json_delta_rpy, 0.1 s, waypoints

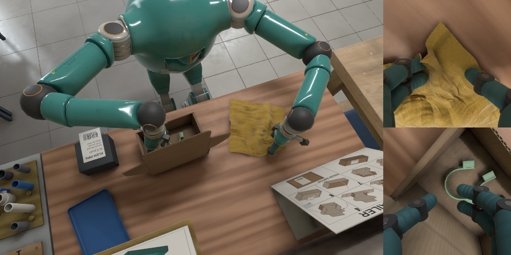R 473 -210 883, 5 -8 -100, -77 64 -9, 24, tips 0 -21 145, 12 20 147, -12 20 147. L 573 215 796, -1 0 -100, 64 -77 0, 44, tips 0 30 144, 12 -30 145, -12 -32 145. Base. Camera 715 -179 1646, -33 13 -93, 33 94 1

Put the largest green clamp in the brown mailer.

{"right": {"position": {"x": -1.1, "y": -0.2, "z": 22.8}, "rotation": {"roll": -0.1, "pitch": 0.7, "yaw": 1.4}, "grip": 0.18, "thumb": {"thumb_x": 0.0, "thumb_y": -0.1, "thumb_z": 0.0}, "index": {"index_x": 0.0, "index_y": 0.0, "index_z": -0.1}, "middle": {"middle_x": 0.0, "middle_y": -0.3, "middle_z": 0.0}}, "left": {"position": {"x": 1.8, "y": 1.4, "z": -12.5}, "rotation": {"roll": -0.6, "pitch": 0.0, "yaw": 0.2}, "grip": 0.38, "thumb": {"thumb_x": 0.0, "thumb_y": 2.9, "thumb_z": 0.8}, "index": {"index_x": 0.0, "index_y": -0.9, "index_z": 1.1}, "middle": {"middle_x": 0.0, "middle_y": 1.0, "middle_z": 1.2}}, "base": {"forward": -0.5, "left": 0.1, "turn_left": 0.0}}
